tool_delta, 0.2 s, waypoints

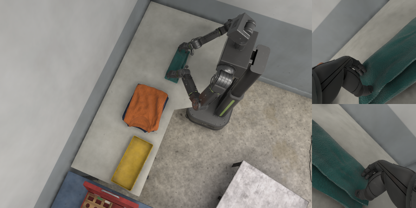R 180 2002 1059, 0 100 0, -92 0 38, 37, tips 12 15 105, 18 64 105, 3 64 105, -10 65 102, -24 66 92. L 86 2002 831, 0 100 0, 92 0 -38, 37, tips 12 -15 104, 18 -64 105, 3 -64 105, -11 -65 102, -23 -66 92. Base. Camera 2825, -3 96 28, 100 3 0

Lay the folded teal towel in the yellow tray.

R500500504500500500499t500500500i500500500m500501501r500500500l500500500 L500501505t500500500i500500501m500500500r500500500l500500500 B500500500
